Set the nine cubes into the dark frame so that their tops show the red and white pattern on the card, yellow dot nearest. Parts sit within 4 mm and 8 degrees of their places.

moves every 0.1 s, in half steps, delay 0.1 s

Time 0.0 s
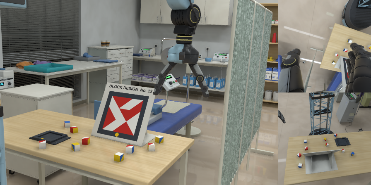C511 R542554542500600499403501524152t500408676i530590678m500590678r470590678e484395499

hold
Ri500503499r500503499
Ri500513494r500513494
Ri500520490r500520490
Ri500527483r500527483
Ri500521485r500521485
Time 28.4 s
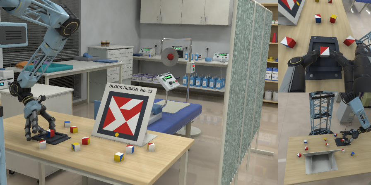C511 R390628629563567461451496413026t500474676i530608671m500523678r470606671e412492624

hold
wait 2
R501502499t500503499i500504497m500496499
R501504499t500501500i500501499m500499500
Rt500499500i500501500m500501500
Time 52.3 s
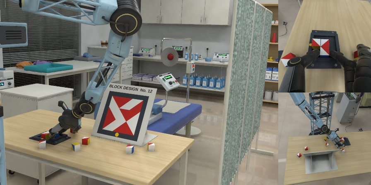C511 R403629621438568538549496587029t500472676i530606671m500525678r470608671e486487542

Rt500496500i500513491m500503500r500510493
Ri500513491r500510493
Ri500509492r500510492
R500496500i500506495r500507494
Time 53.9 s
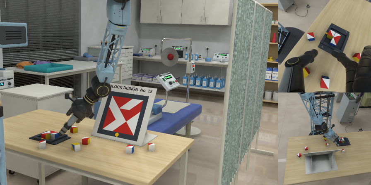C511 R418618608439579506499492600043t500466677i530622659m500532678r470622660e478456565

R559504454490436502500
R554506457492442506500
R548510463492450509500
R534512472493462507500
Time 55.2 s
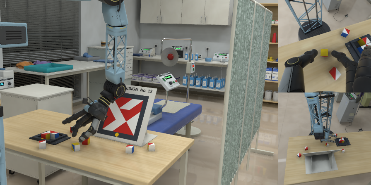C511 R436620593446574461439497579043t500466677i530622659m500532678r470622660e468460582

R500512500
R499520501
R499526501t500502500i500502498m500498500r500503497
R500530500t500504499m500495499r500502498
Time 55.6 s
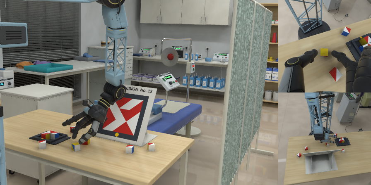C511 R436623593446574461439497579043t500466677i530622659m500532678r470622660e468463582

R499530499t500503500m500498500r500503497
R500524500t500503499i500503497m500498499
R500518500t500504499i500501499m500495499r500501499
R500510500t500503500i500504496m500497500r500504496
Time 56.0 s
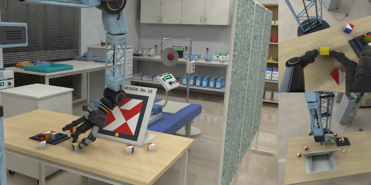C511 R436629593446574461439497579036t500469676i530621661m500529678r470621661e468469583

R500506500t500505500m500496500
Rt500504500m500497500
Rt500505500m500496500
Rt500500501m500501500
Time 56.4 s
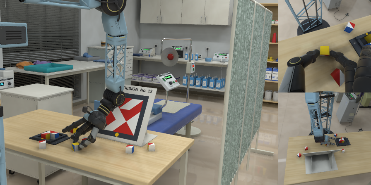C511 R436631593446574461439497579028t500473676i530620661m500525678r470620661e468470583

Rt500502499i500503497m500496499r500503497
Rt500503498i500499500m500495498r500499500
R500494500t500504498i500497502m500493498r500498502
R500484500t500504499i500498502m500494499r500498502
R499462501500500497500i500499500r500499500
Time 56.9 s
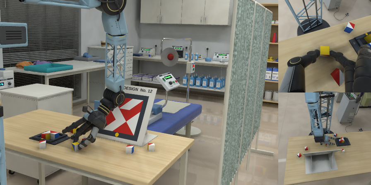C511 R436630593446574461439497579026t500474675i530614666m500524677r470615665e468470583

R490440505498502493500r500499501
R475420512495508482500r500498501e481404512
R462408520491512469500r500495503e471386514
R451420526490514461500i500505497r500497502e454388526
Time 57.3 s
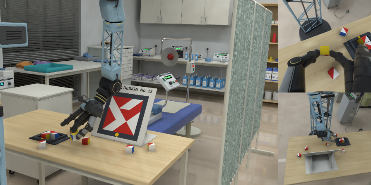C511 R432616595452579462442504581026t500474676i530609670m500524678r470613666e466456584

R447442530493516458500r500495503e432404546
R446454529492518456500e416420561
R449462529493518458500e406432565
R453476524496516461500i500499500r500497502e402448567
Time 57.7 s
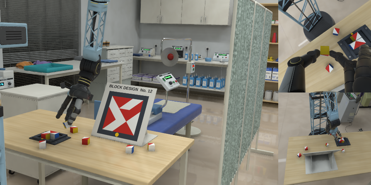C511 R422604601474589462458525587026t500474676i530613666m500524678r470608670e452434593

R454484523499514463500e395460566
R456486524499516463500i500498501e387466564
R456488524499516463500i500495503e380472563
R457494520500514465500e379482559
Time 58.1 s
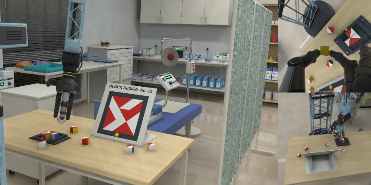C511 R413600606495593463477535591026t500474676i530611667m500524678r470606671e430425607

R458498521502514466500i500495503e377490555
R458500521502514466500e377496549
R460500523503514465500e374502544
R457506523504514463500e371512541
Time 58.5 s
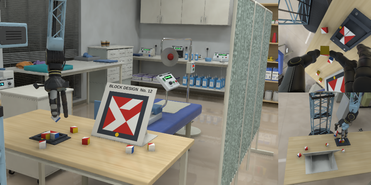C511 R404600611514592464497537593026t500474676i530606670m500524678r470605671e405422618

R454510523506516462500e370522537
R454514523507516460500e374530532
R453516524509514462500e385538526
R451526526510516457500e386552525
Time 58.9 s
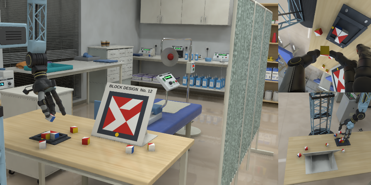C511 R395602616534588466517530594026t500474676i530606671m500524678r470605671e379426625

R446536529514518453500e392576525
R439546530517516450500e402594523
R443554529517514453500e397604516
R453560524514512459500e394608508
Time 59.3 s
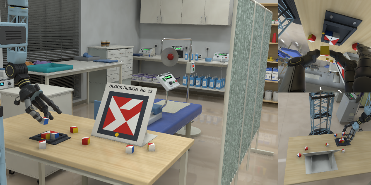C511 R385608622555578468535513593026t500474676i530606671m500524678r470605671e357440630

R468550517510508471500
R482536508505504486500
R496520502504500496500
R500510500
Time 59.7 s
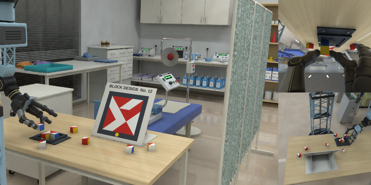C511 R378619626568566470543497590026t500474676i530606671m500524678r470605671e341458631

R500504500
hold
hold
hold
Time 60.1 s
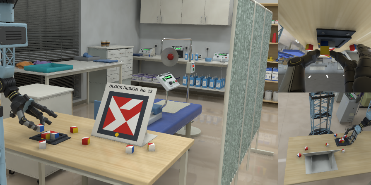C511 R378620626568567471542496591026t500474676i530606671m500524678r470605671e340460631

hold
hold
R504500501501500501500
R504502501
R503506500
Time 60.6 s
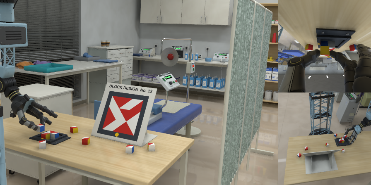C511 R378620626568567471542496591026t500474676i530606671m500524678r470605671e340459631

R500510500
R500510500501500501500
R501510499
R501510499
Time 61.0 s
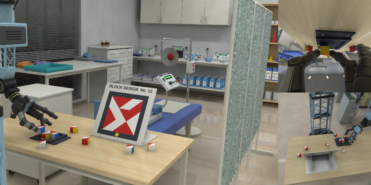C511 R378622626568568472542496591026t500474676i530606671m500524678r470605671e340461631

R501510499
R501510499
R503510500
R503512500
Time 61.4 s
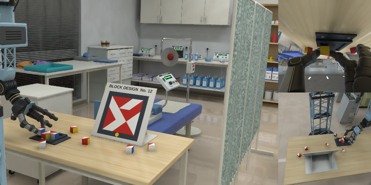C511 R379624626568568472542496591026t500474676i530606671m500524678r470605671e340463631

R501512499
R501510499
R501510499
R501510499
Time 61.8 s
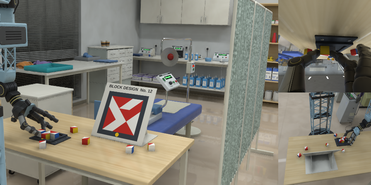C511 R379626626568568472542496591026t500474676i530606671m500524678r470605671e340465631

R500508500
R499504501
hold
hold
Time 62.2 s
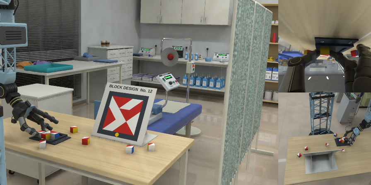C511 R379628626568568472542496591026t500474676i530606671m500524678r470605671e340467631

R500502500t500502499m500495498
Rt500501500m500498500
R501502499t500499500m500501500
hold
Rt500499500m500501500
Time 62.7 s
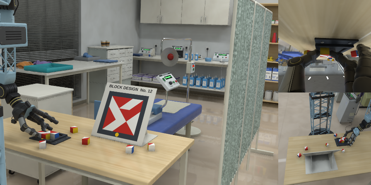C511 R379628626568568472542496591028t500473676i530606671m500525678r470605671e340467631

Rt500499500m500501500
Rt500497500m500503500
Rt500496500m500504500
R500500500i500507496r500507495
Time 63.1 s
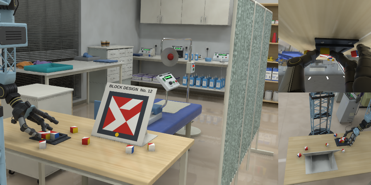C511 R379628626568568472542496591032t500472676i530606671m500527678r470605671e340467631

Ri500513491r500513491
R500498500i500514490r500515490
R500494500t500499500i500511492r500511491
R500482500i500507494r500506495e510482501
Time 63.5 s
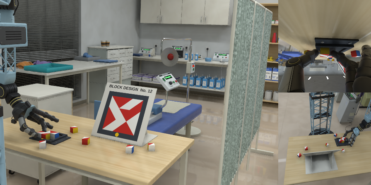C511 R379628626568568472542496591037t500469676i530619662m500529678r470620661e340467631

R500468500r500504496e508466500
R507456504497496506500t500497500i500503497m500503500r500503497e514450500
R516450509495490511500r500505496e528434499
R530448520492480523500r500503497e558420500
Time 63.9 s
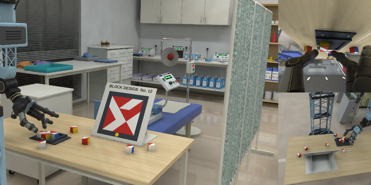C511 R379622626567569472541497591039t500468676i530621661m500530678r470620661e341460631

R545452528488472536500i500505496e595412498
R555460535489464541500r500505496e614416495
R558472535490462543500i500502498r500503497e614428489
R555480535491460541500e607442485
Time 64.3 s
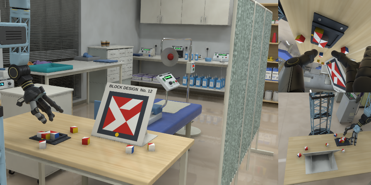C511 R389612633553583480517513598043t500466676i530625657m500532678r470621661e359443631

R555488535494460538500r500505496
R555496535498460537500r500505496
R553502534500460535500e610478477
R549508530500460533500r500503497e587488480
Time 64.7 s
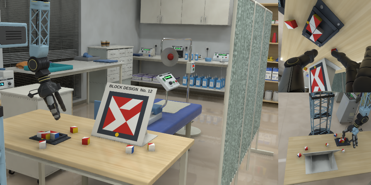C511 R400610640533594489482518597043t500466676i530625657m500532678r470623659e382433627

R545512528502462530500e577498482
R543514530505466527500e593506477
R545518528506468525500e604516471
R540522524506468522500e607524468
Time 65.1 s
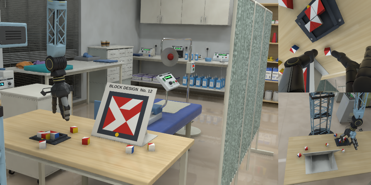C511 R409613647515599496453510588043t500466676i530625657m500532678r470625657e401432623

R536524523508470521500e609532463
R532522522506474520500e602534461
R529522516506478517500
R519518512506484511500
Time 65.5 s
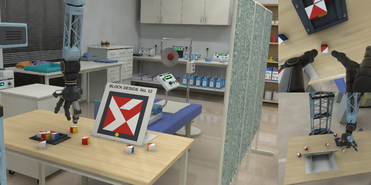C511 R416618651501600502434499575043t500466676i530625657m500532678r470625657e423438616

R509510505
R501504501
hold
hold
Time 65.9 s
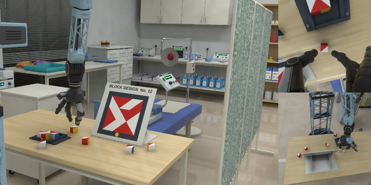C511 R418619653497600504431496572043t500466676i530625657m500532678r470625657e432442612

hold
hold
hold
R500504500
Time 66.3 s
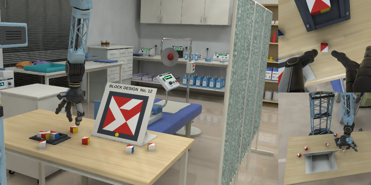C511 R418620653497600504431495572043t500466676i530625657m500532678r470625657e432442612

R500510500
R500520500
R500526500t500502500m500498500
R501530499t500503499i500499501m500496499r500499501
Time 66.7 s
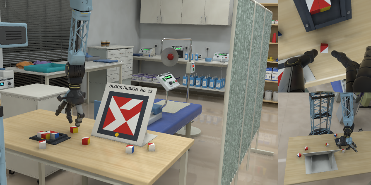C511 R418623653497600504431495572043t500466676i530625657m500532678r470625657e432444612

R501530499t500504499i500494505m500494498r500493506
R500524500t500503500i500500499m500497500r500500501
R499516501t500501500i500501499m500498500r500501500
R500510500t500503500i500497503m500496500r500496503
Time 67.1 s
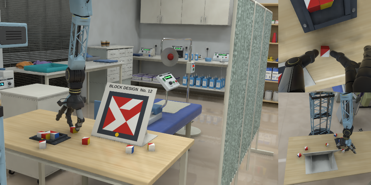C511 R418628653497600504431496572035t500469675i530622659m500528677r470622659e431450614

Rt500502500i500502499m500499500r500501499
R500504500t500504501m500496501r500502498
Rt500504501
Rt500504500m500496500
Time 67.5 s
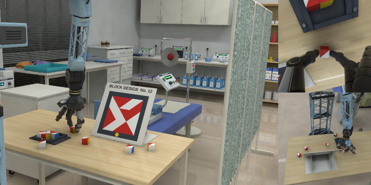C511 R418630653497600504431495572030t500472676i530624658m500525678r470620661e431451615

Rt500501500m500498500
R500498500t500503499i500499500m500495498r500502498
R500494500t500504499i500496504m500493498r500498501
R499486499t500505499i500493506m500493498r500496503
R497466494500498500500i500492506r500496503
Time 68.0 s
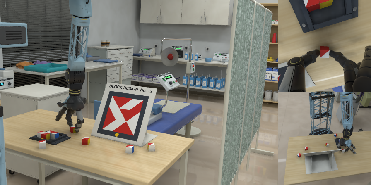C511 R418629653497600504431495572027t500473676i530623658m500523678r470621660e431451615

R494448489500494500500i500492506r500499501
R484438474500488500500i500494505r500501499
R470442456499480501500i500493505r500502499
R458462439499474501500i500496503
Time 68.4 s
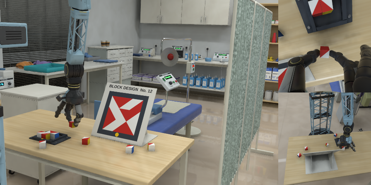C511 R416620650497600504428495569026t500474676i530614666m500523678r470613666e429441613

R454484429500470500500i500499500r500498501
R458502436500474500500i500499500
R464512450499478499500r500497502
R478518463499484499500i500496502r500496503
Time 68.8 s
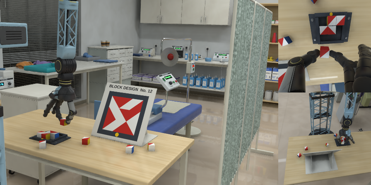C511 R408614638496600504416494555026t500474676i530610669m500523678r470613667e412431619

R488520478499490499500
R493518488
R498512496r500500499
hold
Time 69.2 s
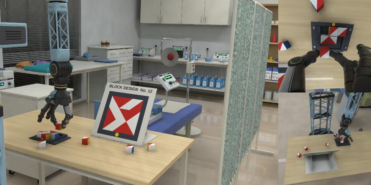C511 R404619631496600503411495546026t500474676i530606670m500523678r470608670e398435625

R500500500r500499500
Rr500497502
hold
hold
